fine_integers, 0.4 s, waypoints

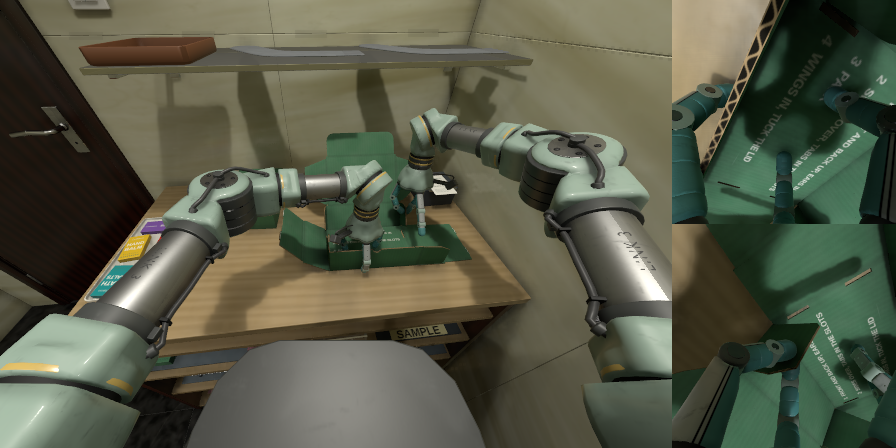R 632 -217 77, -5 -1 -100, -54 84 2, 73, tips 0 4 139, 98 56 127, -10 13 141. L 522 -71 15, 2 0 -100, 42 91 1, 85, tips 0 48 146, 45 -25 146, -46 -26 145. Base. Head 0 43. Camera 106 -1 518, 73 0 -68, 0 -100 0
63183,-21660,7701,8771,-29626,-130,7323,0,447,13929,9759,5640,12687,-983,1345,14074,52164,-7137,1544,6710,30459,33,8536,0,4811,14556,4482,-2516,14611,-4561,-2605,14522,0,0,0,12,7511

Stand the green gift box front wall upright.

59307,-21951,5842,8588,-28910,-353,7459,0,2149,12355,9666,5596,12750,154,-77,13203,52086,-6968,-23,6800,30712,10,8357,0,4859,14633,4147,-2381,14612,-4514,-2613,14615,-3,-5,-4,7,7511
